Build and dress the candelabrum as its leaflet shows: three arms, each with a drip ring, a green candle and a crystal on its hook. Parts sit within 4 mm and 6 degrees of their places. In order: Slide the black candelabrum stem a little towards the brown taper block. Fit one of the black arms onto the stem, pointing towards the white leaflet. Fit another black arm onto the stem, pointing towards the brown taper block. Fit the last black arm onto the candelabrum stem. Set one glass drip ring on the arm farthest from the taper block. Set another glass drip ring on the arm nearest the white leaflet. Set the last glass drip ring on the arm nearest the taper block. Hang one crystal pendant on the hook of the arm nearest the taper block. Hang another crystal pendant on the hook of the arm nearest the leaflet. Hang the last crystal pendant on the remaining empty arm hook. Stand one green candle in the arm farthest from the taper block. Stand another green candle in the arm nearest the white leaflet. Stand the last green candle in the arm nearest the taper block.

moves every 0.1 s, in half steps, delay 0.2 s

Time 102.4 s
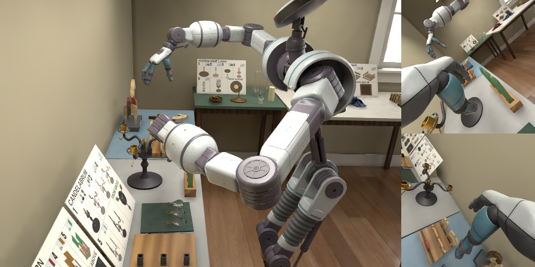C522 R444615731500600500420500441119t521486652i530630654m506630654e569560789 L472663596495595531492530405068t521487653i533398655m509398654e545620473

L493572410472488484500e513476481
L492572413474488483500e510482486
L494572418476486484500
L493568425477486486500
L497556444482488489500
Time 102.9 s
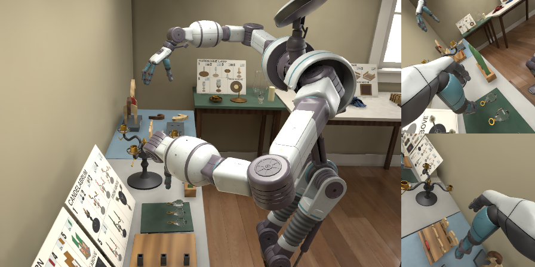C522 R444615732500600500420500441119t521486652i530630654m506630654e569560789 L471680575505599511505511401068t521487653i533398655m509398654e549616469

L501542468489492493500
L500522487495496497500
L499508496
hold
hold
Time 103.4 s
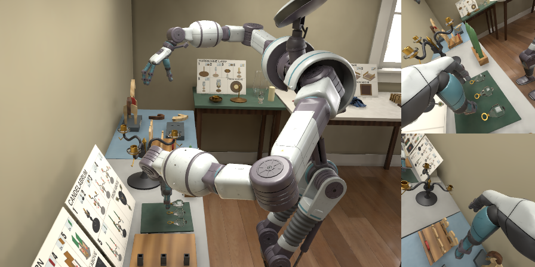C522 R444615731500600500420500441119t521486652i530630654m506630654e569560789 L471691564512599502513500401068t521487653i533398655m509398654e550617469

hold
L507504502t500496500i500503500m500503500
L516512504500498500500t500493500i500506500m500506500
L528524504500496500500t500490500i500509500m500509500
L537532503500494500500t500489500i500510500m500511500
L541538504500494500500t500490500i500511500m500511500
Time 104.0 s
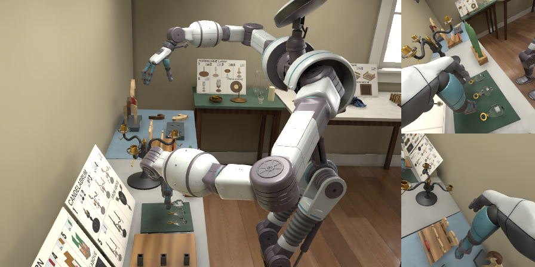C522 R444615731500600500420500441119t521486652i530630654m506630654e569560789 L472693565512599502514500401059t522482653i533402655m509402654e552618468

L539540505500494500500t500493500i500506500m500505500
L531540505t500498500i500504500m500503500e517506493
L526540504t500502500e510506497
L518530503t500497499i500504499m500503499
L511518503t500499500i500501500m500501500
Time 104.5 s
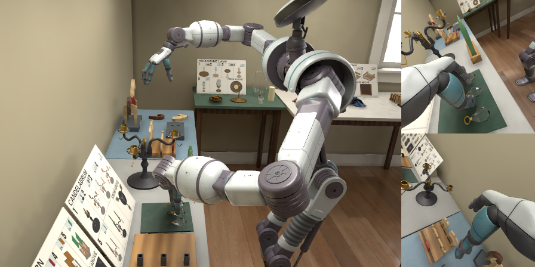C522 R444615731500600500420500441119t521486652i530630654m506630654e569561789 L481702566512599502518500402037t522471653i533414655m509414654e557620466

L505510503t500498500i500501500
L503504501t500495499i500502499m500502499
Lt500499500i500499500m500500501
Lm500499500
Lm500499501
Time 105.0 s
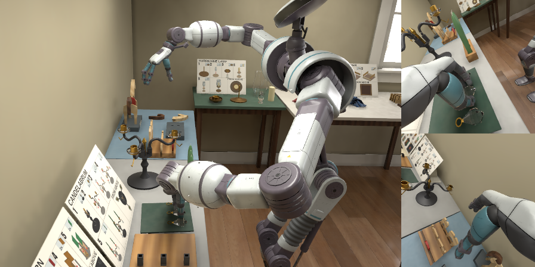C522 R444615731500600500420500441119t521486652i530630654m506630654e569560789 L484706566511599502518500402030t522467653i533417654m509416654e558620466

Li500501500m500501500
Lt500497500i500505500m500505500
Lt500496500m500505500
Lt500496500i500505500m500505500
Lt500501500i500501500m500505500
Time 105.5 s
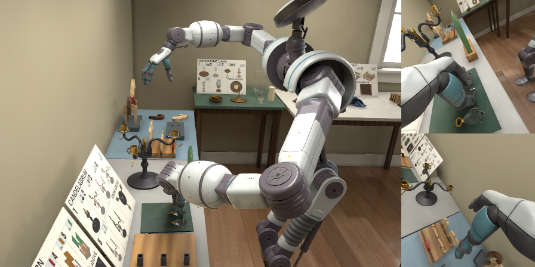C522 R444615731500600500420500441119t521486652i530630654m506630654e569560789 L483706566512599502518500402028t522467653i533419655m509419655e558620466

Lt500497499i500502499m500501499
Lt500492498i500504499m500502498
Lt501490498
Lt501492498m500503499
Li499504499m499504499
Lt501492499
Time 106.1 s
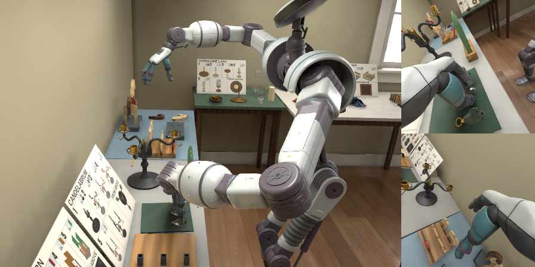C522 R444615731500600500420500441119t521486652i530630654m506630654e569560789 L483706566512599502518500402025t522466653i534420655m509420654e558620466

Li499505499
hold
Lt501491498
L500498500
L500490500m500504499
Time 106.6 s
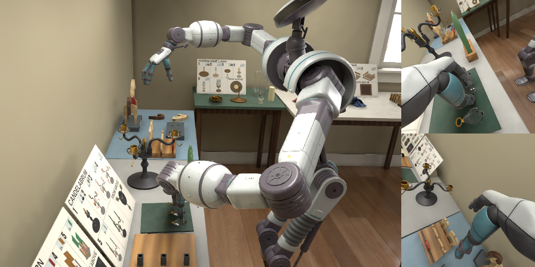C522 R444615731500600500420500441119t521486652i530630654m506630654e569560789 L483706566512599502518500402025t522466653i534420655m509420654e558620466

L500476500t501491498
L500458500m500505498
L501438504499498504500t501490498i499506498
L502414512499496509500t501489497
L504400526498492513500
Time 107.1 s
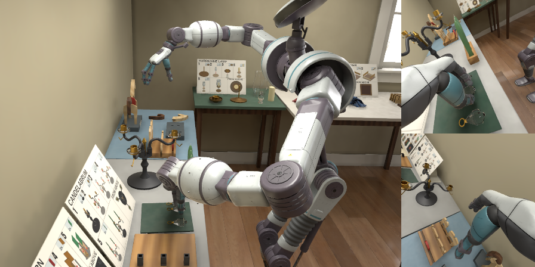C522 R444615731500600500420500441119t521486652i530630654m506630654e569560789 L484696567510600502519500402025t522466653i533420655m509420654e558617465

L505398544498492515500e496464489
L508406560498490515500e485472498
L506410574496490516500e471482507
L506416582498490513500
L506420588498492513500
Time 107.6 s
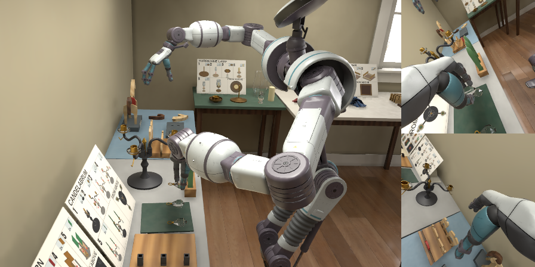C522 R444615731500600500420500441119t521486652i530630654m506630654e569560789 L484674578498600499526500403025t522465653i533420655m509420654e557610463

L508422594498492515500
L508424600498490515500
L508428602496490516500
L510434606496490516500
L511440612495490518500e397514588
